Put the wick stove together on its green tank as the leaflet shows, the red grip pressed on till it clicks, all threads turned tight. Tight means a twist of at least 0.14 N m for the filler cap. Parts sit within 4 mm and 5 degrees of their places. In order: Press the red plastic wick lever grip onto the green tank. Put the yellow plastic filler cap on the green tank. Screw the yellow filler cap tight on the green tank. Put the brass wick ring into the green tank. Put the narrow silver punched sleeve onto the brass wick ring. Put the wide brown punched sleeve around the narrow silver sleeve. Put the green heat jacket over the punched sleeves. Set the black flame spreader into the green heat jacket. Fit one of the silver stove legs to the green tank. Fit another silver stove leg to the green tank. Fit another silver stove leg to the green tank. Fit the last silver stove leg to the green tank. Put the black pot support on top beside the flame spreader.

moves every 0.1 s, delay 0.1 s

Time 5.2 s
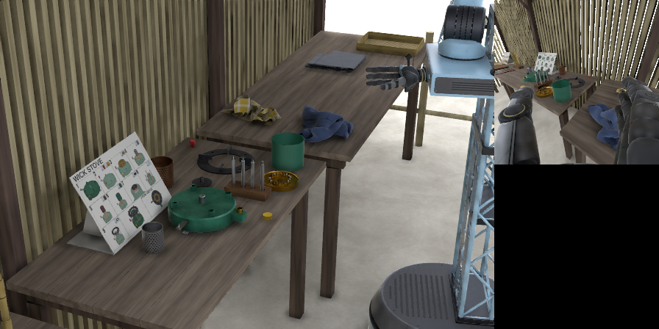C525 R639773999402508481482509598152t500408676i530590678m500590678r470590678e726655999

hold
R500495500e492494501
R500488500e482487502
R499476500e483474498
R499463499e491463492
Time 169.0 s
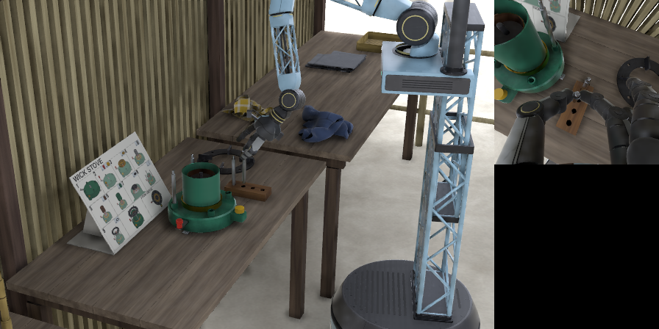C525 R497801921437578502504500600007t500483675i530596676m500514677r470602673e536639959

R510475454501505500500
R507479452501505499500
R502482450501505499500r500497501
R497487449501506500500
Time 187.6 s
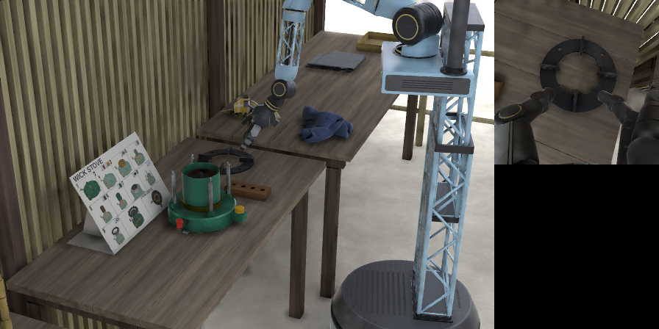C525 R496821996444582506510499599079t500448676i530625657m500550678r470625657e561654999

R477519543500505499500
R478516534500504499500
R483511522
R490506512500501500500
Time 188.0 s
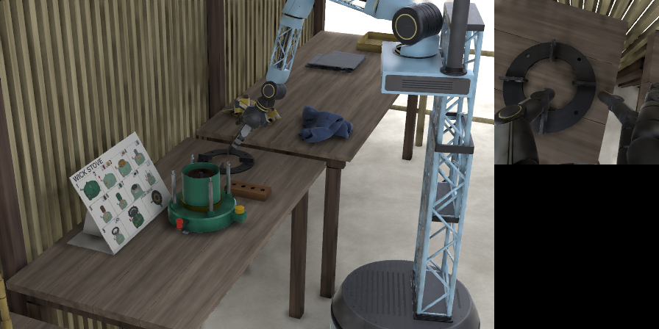C525 R487829999445583509516500599079t500448676i530625657m500550678r470625657e563663999

R496502505
hold
hold
hold
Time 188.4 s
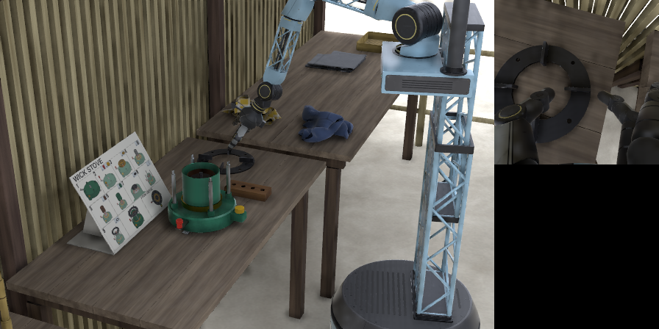C525 R485831999445583509517500599079t500448676i530625657m500550678r470625657e564666999

hold
R497504501499501500500
R494509501498501501500
R491517502497500501500
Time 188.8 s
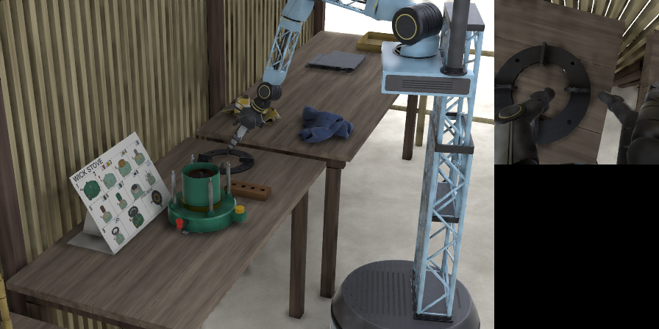C525 R484832999445583509518501598079t500448676i530625657m500550678r470625657e563667999

R491521503497500501500
R494519502
R498513500
hold
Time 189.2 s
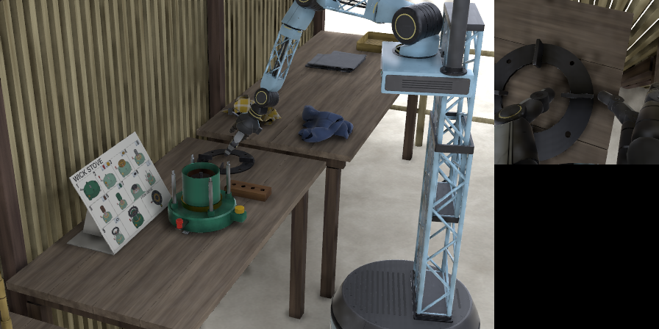C525 R481840999444583506518504598079t500448676i530625657m500550678r470625657e565676999

hold
R500500500
Rt500502500m500498500
Rt500505500m500495500
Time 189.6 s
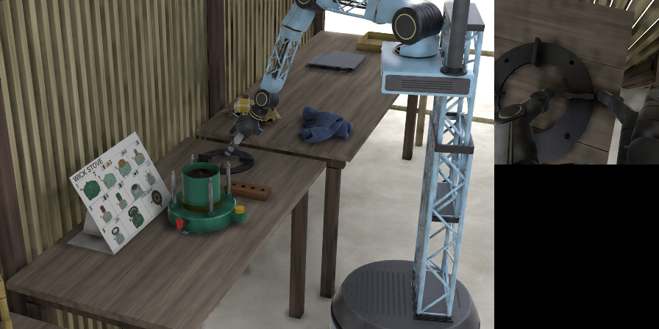C525 R481841999444583506518504598079t500448676i530625657m500550678r470625657e566678999

Rt500509500m500491500
Rt500511500m500489500
Rt500512500m500488500
Rt500502500m500497500
